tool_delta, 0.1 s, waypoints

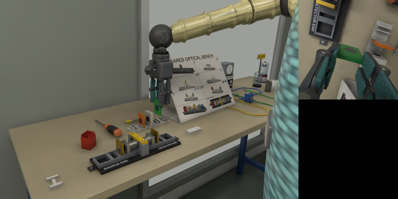R 43 286 866, 0 100 2, -58 -1 81, 39. Camera 433, 0 32 95, 100 0 0

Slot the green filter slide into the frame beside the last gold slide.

R528457503502502501493
